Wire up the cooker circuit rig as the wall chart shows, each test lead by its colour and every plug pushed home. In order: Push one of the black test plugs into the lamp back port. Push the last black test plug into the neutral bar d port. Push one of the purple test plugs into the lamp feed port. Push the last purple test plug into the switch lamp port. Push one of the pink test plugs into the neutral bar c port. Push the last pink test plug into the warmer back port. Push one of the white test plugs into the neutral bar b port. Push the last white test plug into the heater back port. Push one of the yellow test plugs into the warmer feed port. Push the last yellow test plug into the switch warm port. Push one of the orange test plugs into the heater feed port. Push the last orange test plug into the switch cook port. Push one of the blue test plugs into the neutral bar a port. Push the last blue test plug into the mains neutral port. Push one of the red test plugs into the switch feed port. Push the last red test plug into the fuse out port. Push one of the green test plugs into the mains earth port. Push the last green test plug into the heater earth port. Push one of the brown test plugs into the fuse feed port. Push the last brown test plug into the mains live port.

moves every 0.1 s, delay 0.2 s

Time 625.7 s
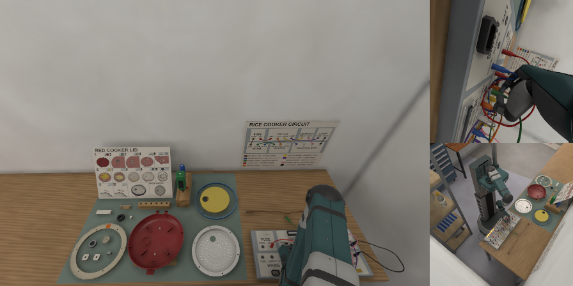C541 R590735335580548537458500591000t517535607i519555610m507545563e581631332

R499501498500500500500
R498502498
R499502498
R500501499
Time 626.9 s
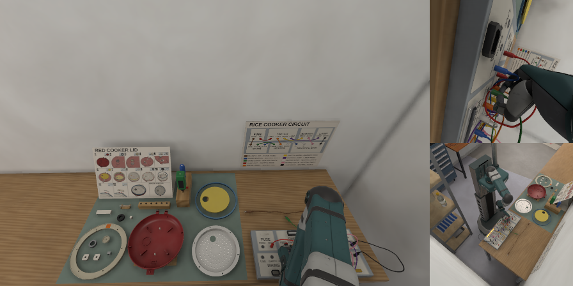C541 R589737334580548537458500591000t517535607i519555610m507545563e581632332

R500492500
R500481499
R498469498
R496461496
R489458497500497500500
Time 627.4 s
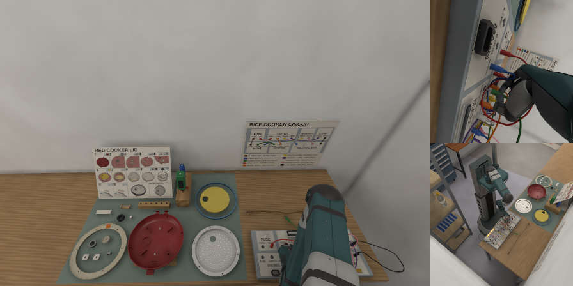C541 R589731333580548537458500591000t517535607i519555610m507545563e581626332

R481461499499495501500
R469472503499490502500
R459485507499487502500
R459502507499486502500
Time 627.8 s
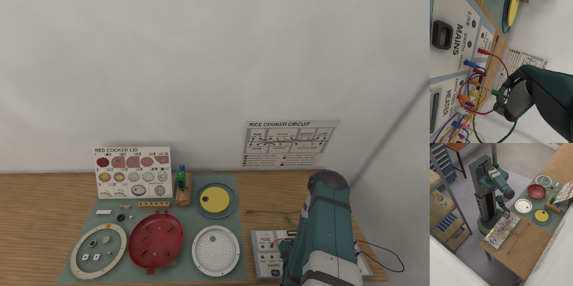C541 R583715333577549541453500588000t517535607i519555610m507545563e574612335

R465515505499488502500
R478526500
R490530497500497501500
R496526496
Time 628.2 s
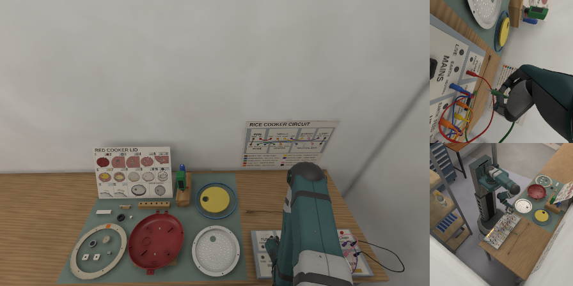C541 R567717336567552553438500579000t517535607i519555610m507545563e561617339

R498518497
R499509498
hold
hold
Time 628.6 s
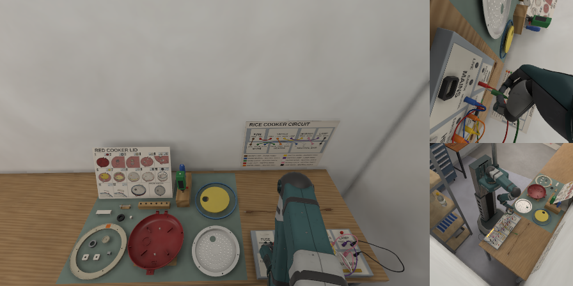C541 R566727334566552554437500578000t517535607i519555610m507545563e560626339

R500500500
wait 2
R499510500501499498500
R499519501503498496500
R499519501503498496500
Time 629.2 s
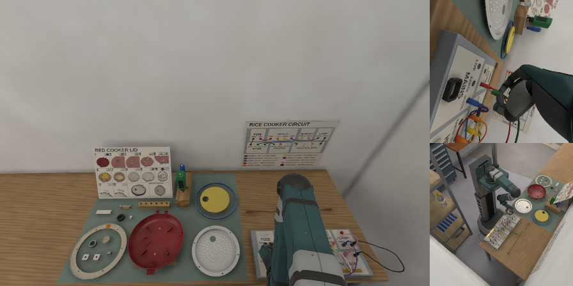C541 R566727334566552554437500578000t517535607i519555610m507545563e559628339

R499514500502499498500
R499509500501499499500
R499505500
R500502499
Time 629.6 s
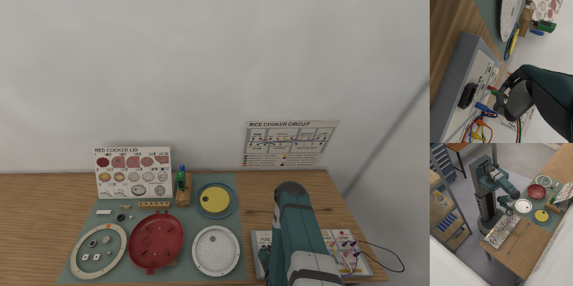C541 R565735335567547557435500576000t517535607i519555610m507545563e559636338

R500502499
R500501498
R499501498
R499502497
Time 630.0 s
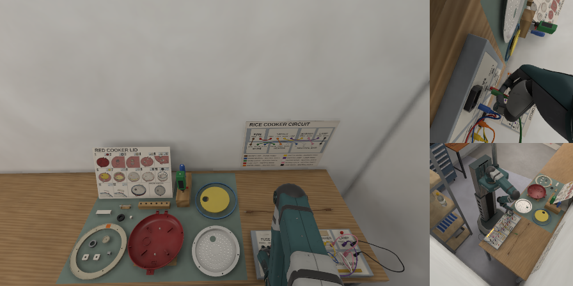C541 R565735334567547558435500576000t517535607i519555610m507545563e559637338

hold
R500500498
R500501498
hold
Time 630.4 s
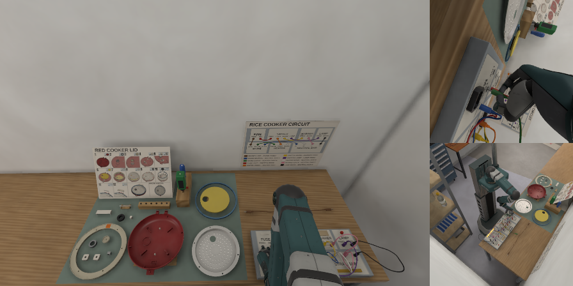C541 R565736334567547558435500576000t517535607i519555610m507545563e558638337

R500502499
R500502500
R500502501
hold
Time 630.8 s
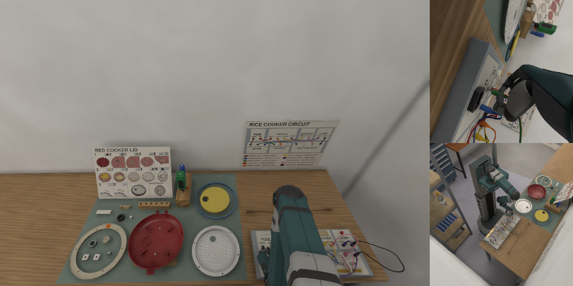C541 R565736333567547558435500576000t517535607i519555610m507545563e558639337

hold
hold
hold
hold
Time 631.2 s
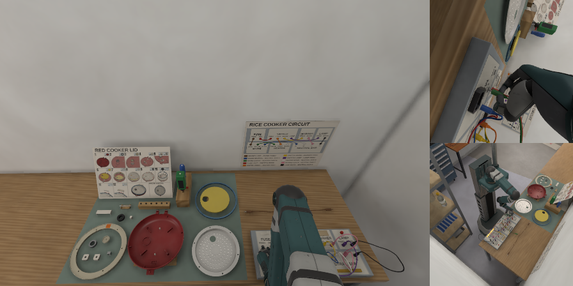C541 R565737334567547558435500576000t517535607i519555610m507545563e558639337

R501501500497501503500
R501501500495503506500
R500501500494504508500
R500501499494504508500
R500501499494504507500
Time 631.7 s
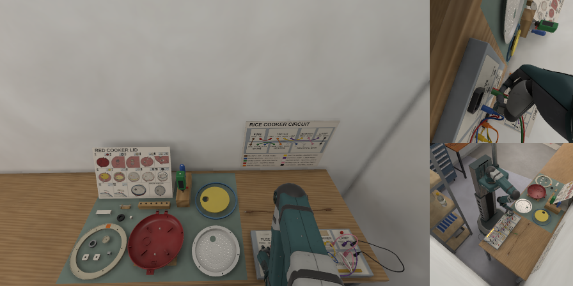C541 R565737334566553554437500578000t517535607i519555610m507545563e559634338

R500501499494504507500
R499503498
R499506497498501502500
R499509497
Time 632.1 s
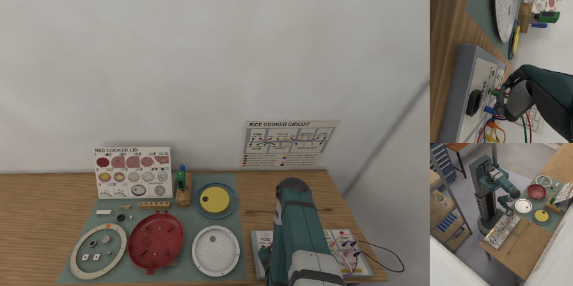C541 R565738334562563546441500581000t516535607i518555610m507545563e560629339

R500510498t505521486i506477482
R500509498
hold
hold
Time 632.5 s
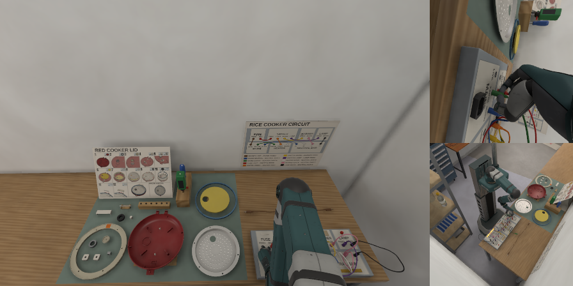C541 R565740334562564545442499581000t515535606i518555610m507545563e560631339

R500505499
R500503499
R500502499
R500501499
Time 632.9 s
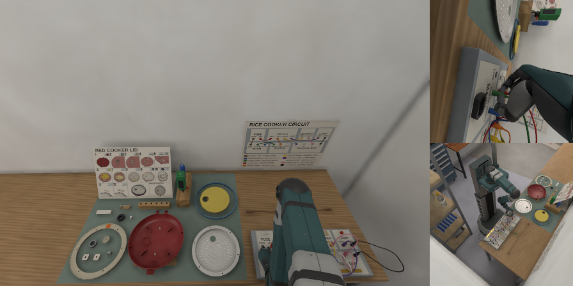C541 R565740334562564545442499581000t515535606i518555610m507545563e560631339

R500500499
hold
R500500499
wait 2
Rt502512494i503487492
R500500499t499500500i500499500
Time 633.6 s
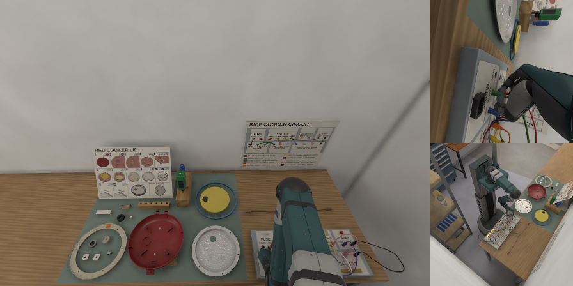C541 R565740333562564545442500581000t516535606i518555610m507545563e560630339

Rt500498500i500502500
Rt500495501i500504500
Rt500489499i499512498m500499503
Rt501490500i499512497m500499506
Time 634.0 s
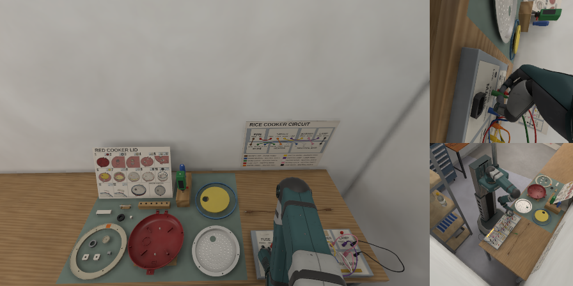C541 R565740333562564545442500581003t516533607i518558610m507545563e560630339

Rt501497500i499507498
Ri500501499m499500506
Rt501503500i500498500m499500506
hold
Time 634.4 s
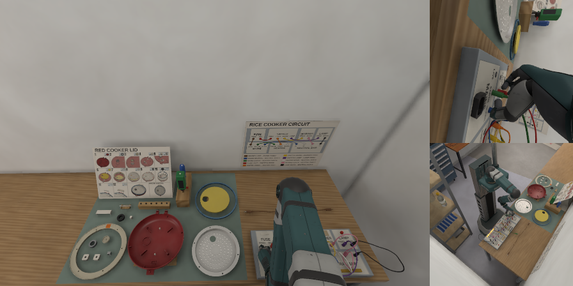C541 R565740333562564545441500581015t517526607i517568608m507544569e560630339

hold
hold
R497497498500499500500
R490493493500497500500
R488484495499497502500
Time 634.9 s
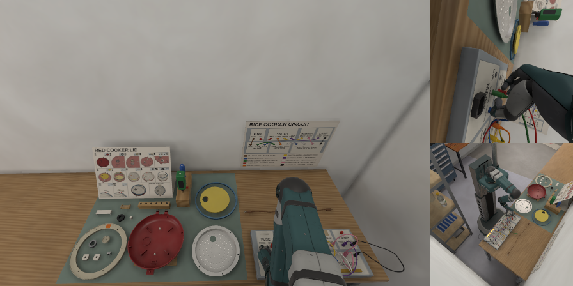C541 R565740333562564545441500581013t517528607i517567608m506544574e559630339

R491472504498501506500
R497462517497505510500
R503457525497509513500
R506454530496512515500
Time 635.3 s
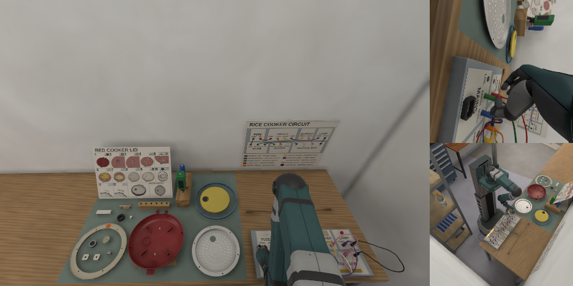C541 R561731333558569544441498580013t517528607i517567608m506544574e556616340

R507452531496512515500
R507455529496511513500
R506462525497510511500
R504471519498508509500
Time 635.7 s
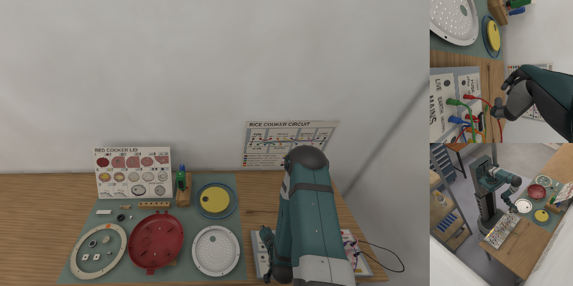C541 R563712345548582532455492589013t517528607i517566608m506544574e557582330

R503481512499505506500
R502490507
R501497503500501501500
hold
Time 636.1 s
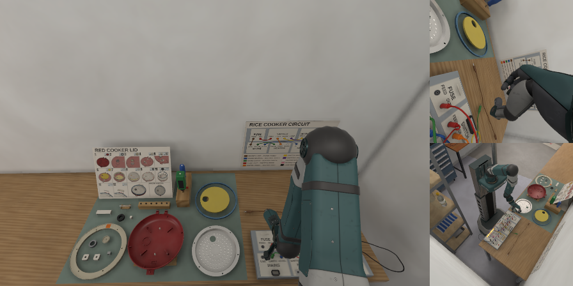C541 R564702352542587525465490593013t517528607i517566608m506544574e557569322

R500500500
hold
R500498500
R500493500e500493500
R500488500e500488501
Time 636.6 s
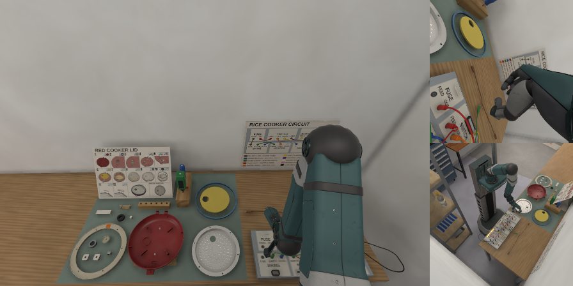C541 R564701352541588525466489593013t517528607i517566608m506544574e557568322

R500489500e500489502
Re500495502
hold
hold
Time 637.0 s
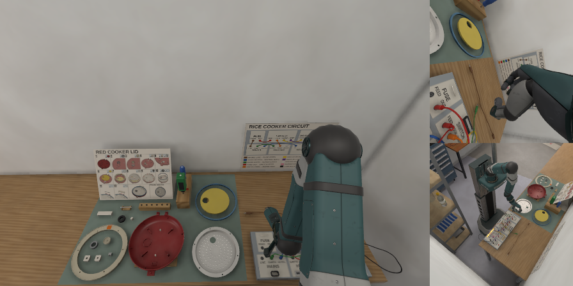C541 R564702352541588525466490593013t517528607i517566608m506544574e557569322

hold
R501499499
R506501497499504502500
R513502494498509505500
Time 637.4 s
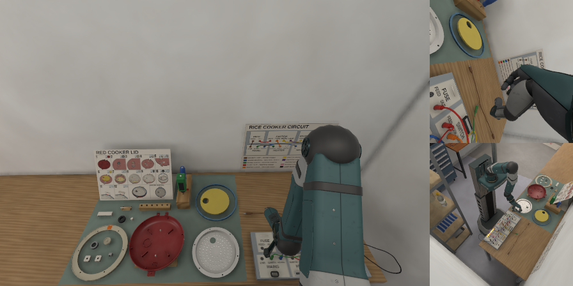C541 R564702352541588525466490593013t517528607i517566608m506544574e557569322

R519504491498513508500
R523505489498515509500
R524505488498517509500
R524505487498517510500
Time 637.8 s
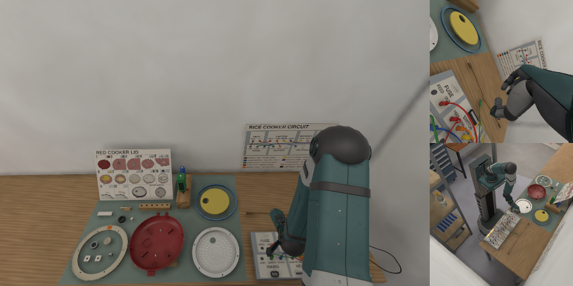C541 R571703348536592516483489598013t517528607i517566608m506544574e562569321

R524505486499517509500
R524505485499517509500
R524504484499518509500
R523504483499518509500
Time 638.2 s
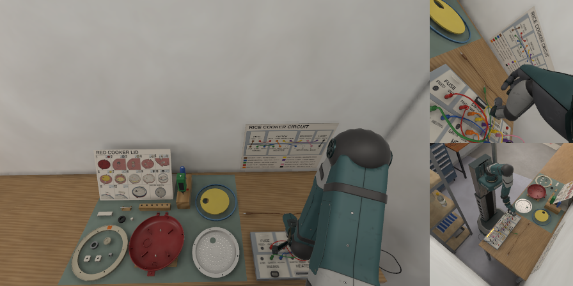C541 R580706342525596507509491599013t517528607i517566608m506544574e571569318

R523505484500517508500
R523505485500517508500
R523505485500518508500
R523505485500518508500
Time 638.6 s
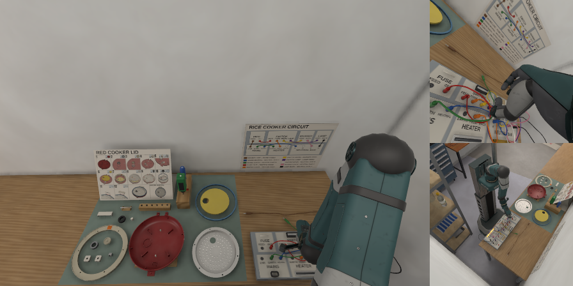C541 R588708336514599501535494594013t517528607i517566608m506544574e579569315

R522505486500517507500
R520504487500515507500
R516503490500511505500
R510502493500507503500
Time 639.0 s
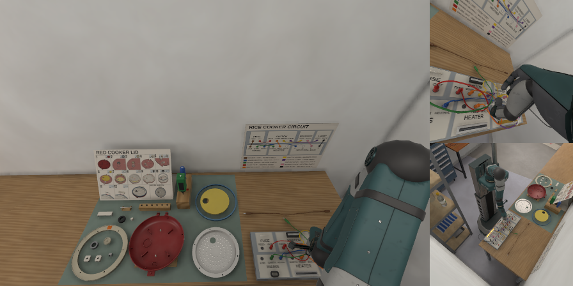C541 R596710330502600500557499582013t517528607i517566608m506544574e586570311

R505501496
R502500498500501500500
hold
hold
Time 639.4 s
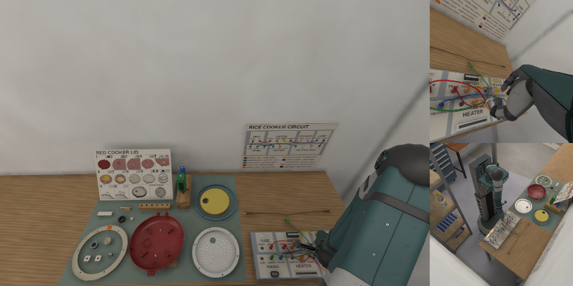C541 R599710328500600500562500578013t517528607i517566608m506544574e588570309

hold
R495505504500498500500
R490511509500496500500
R485517513500494500500
R483520514500493500500
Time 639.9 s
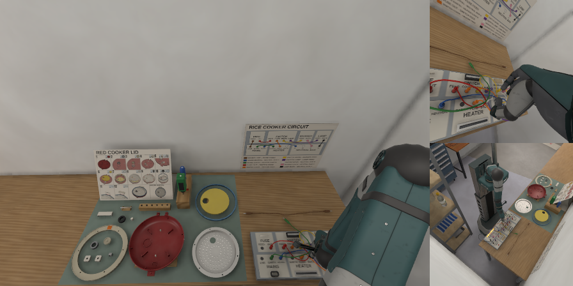C541 R597713330500600500560500580013t517528607i517566608m506544574e588572312

R487520510500495500500
R493518505
R497514502501499500500
R499510501
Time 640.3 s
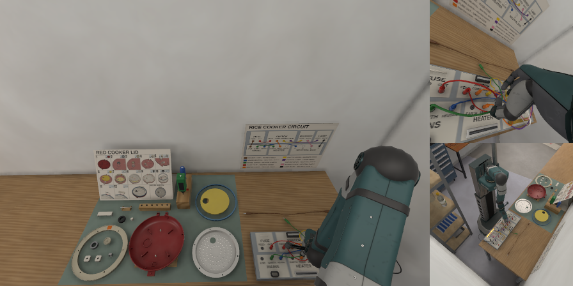C541 R592721334500600500554500584013t517528607i517566608m506544574e587581318

R500505500
hold
hold
Rt500503500i500495500
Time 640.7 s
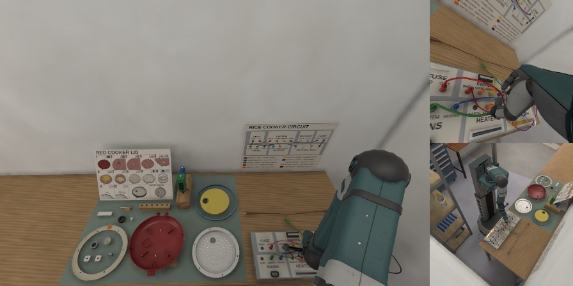C541 R592723334500600500554500584013t517528607i517566608m506544574e587584320

hold
Ri501495500
Rt500503500i501495500
R500500500i501495500
Rt500503500i500495500
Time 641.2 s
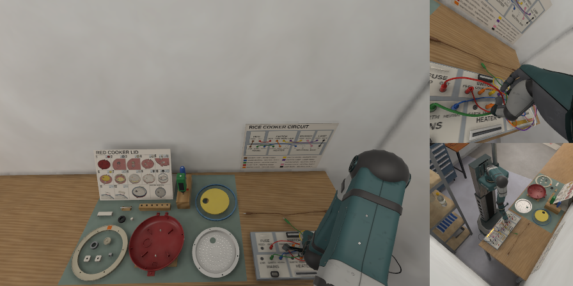C541 R592723334500600500554500584008t517530607i518562608m506544574e587584320

Rt500503500i500494500
Rt500503500i500494500
Rt500503499i501494499
Rt500503499
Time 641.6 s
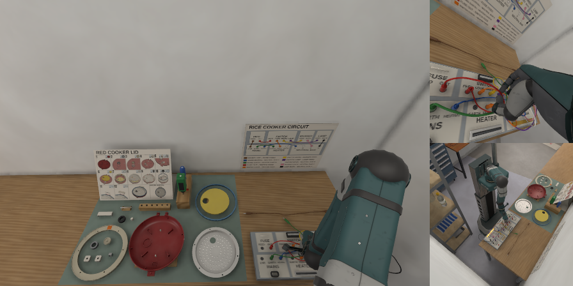C541 R592723334500600500554500584001t517534607i518556609m506544574e587584320

Rt500503499i501495498
Rt500503500i501495498
Rt500504500
Rt500500499i500499500
Rt500503498i500497498
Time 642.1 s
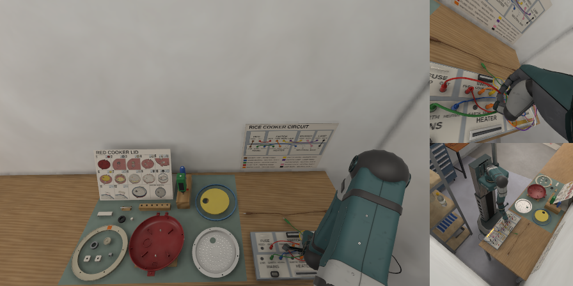C541 R592723334500600500554500584000t518537607i519551608m506544574e587584320

Rt501505497i501495496m500500497
R499499501
R494494505500498500500i501495497m500500497
R489487510500495500500m500500497
R485482514500494500500m500500497
R483481517500493500500m500500497
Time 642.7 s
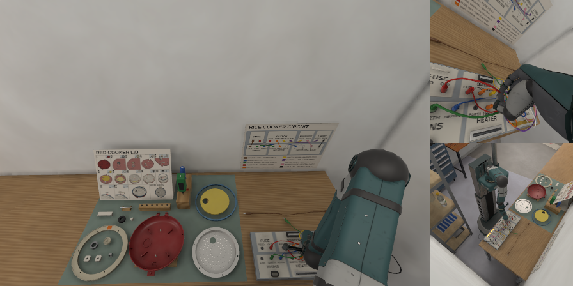C541 R590722335500600500552500585000t518538606i520550607m506544571e584581320

R482484524500492500500m500500497
R482489530500491500500m500500497
R485498535500492500500m500500497
R488507538500493501500m500500497
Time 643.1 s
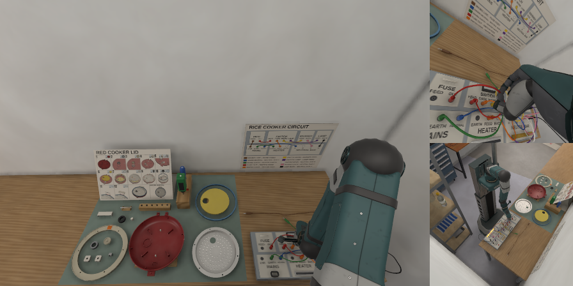C541 R584715344500600500543500590000t518538606i519550607m506544567e575574320

R490516538500494501500m500501498
R492522535500495500500m500501498
R493528531500496500500
R494532527500497500500
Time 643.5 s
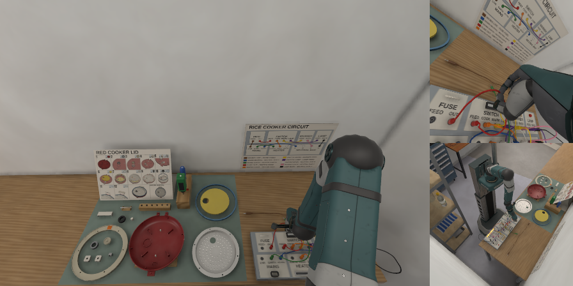C541 R579719359500600500534500594000t518538606i519550607m506544563e570579326

R494533523501497500500
R495532519501498500500
R496530514
R497527508501499500500
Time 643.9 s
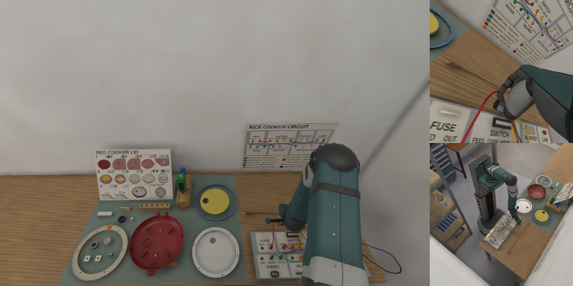C541 R577732370500600500529500596000t518538606i519550607m506545563e569593332

R497521504
R498515502500499500500
R499508502
R500503500
